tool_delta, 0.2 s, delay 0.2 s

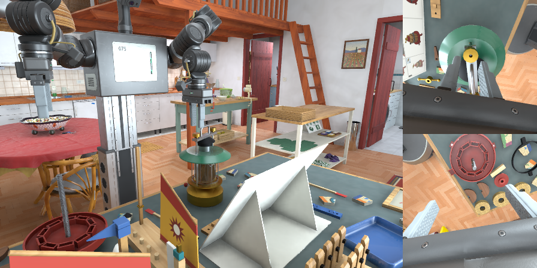R -385 90 617, 0 100 0, 44 0 -90, 110. L -15 175 859, 0 100 0, -65 0 76, 30. Base. Camera 490, 0 24 97, 100 0 0

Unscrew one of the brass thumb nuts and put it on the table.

R502501500 L499499501500501612500 B500500500
